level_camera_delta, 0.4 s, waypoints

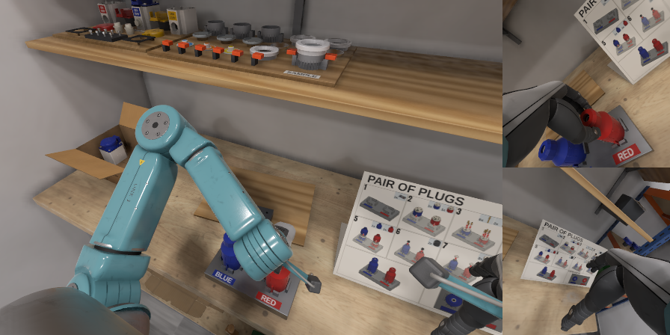R 267 326 121, 1 99 14, 80 -10 60, 96, tips 15 -12 123, 21 106 124, 4 106 125. L 67 521 290, 0 100 0, -34 0 -94, 34, tips 15 -21 125, 21 -70 126, 4 -69 125. Base. Camera 668, 0 65 76, 100 0 0

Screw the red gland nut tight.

R499500500501500499500 L500500500500590500485t500492499i500507498m500503499 B500500500
